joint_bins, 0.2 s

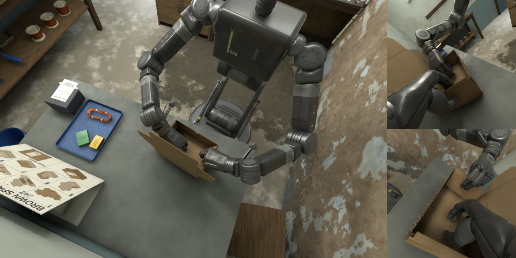R joints 51 27 -50 87 78 -76 -45, 476 -66 17, -1 0 -100, 5 100 0, 28, tips 16 25 124, 24 69 125, 6 68 125, -10 41 65, -21 39 58. L joints 42 30 -34 91 87 -78 -55, 469 91 54, 2 -24 -97, -2 97 -24, 16, tips 16 -34 123, 24 -64 125, 7 -65 124, -10 -42 61, -21 -40 55. Torso joints 274. Base. Camera 724 132 900, -37 -19 -91, -53 85 4

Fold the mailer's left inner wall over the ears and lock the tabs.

128 128 128 128 128 128 128 75 128 128 128 128 128 128 128 128 128 128 128 128 128 128 128 128 128 128 128 128 128 128 1 128 126 128 127 129 128 127 129 128 129 128 127 128 128 128 128 128 128 128
